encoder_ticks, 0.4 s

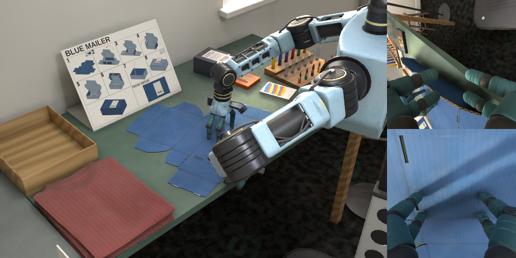R joints 68 16 -96 70 73 -71 -33, 494 -53 816, 1 0 -100, -2 100 0, 87, tips 19 -52 131, 19 51 131, -19 52 131, -19 -52 131. L joints 74 69 -122 119 116 -23 -77, 314 130 852, 0 -71 -71, 0 71 -71, 34, tips 19 25 110, 19 -25 110, -19 -24 109, -19 25 110. Torso joints 756. Base. Camera -128 1197 1807, 41 -70 -58, -86 -51 0
2818,2226,956,2843,2879,1235,1675,87,19,-52,131,19,51,131,-19,52,131,-19,-52,131,2891,2836,665,3399,3369,1786,1177,34,19,25,110,19,-25,110,-19,-24,109,-19,25,110,756,0,0,2048

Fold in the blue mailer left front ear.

2806,2218,948,2827,2870,1251,1673,85,18,-47,132,19,53,132,-19,51,130,-19,-51,132,2879,2669,801,3141,3522,1467,931,34,19,25,110,19,-25,110,-19,-25,110,-19,25,110,755,0,0,2048
